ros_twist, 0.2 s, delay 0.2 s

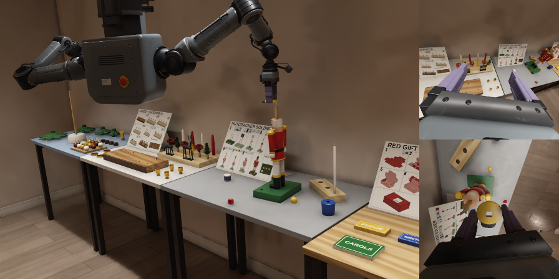R 353 -505 1254, 0 0 -100, -100 -7 0, 54. L 385 452 1428, 69 -55 -48, -62 -78 0, 94. Base. Camera -1369 -1187 1532, 84 49 -23, 49 -87 -7

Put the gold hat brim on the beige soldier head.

right_twist: {linear: {x: 0.066, y: 0.000, z: -0.003}, angular: {x: 0.00, y: 0.00, z: -0.02}}
right_gripper: {position: 0.045}
left_twist: {linear: {x: 0.000, y: 0.000, z: 0.000}, angular: {x: 0.00, y: 0.00, z: 0.00}}
left_gripper: {position: 0.094}
cmd_vel: {linear: {x: 0.000, y: 0.000}, angular: {z: 0.00}}
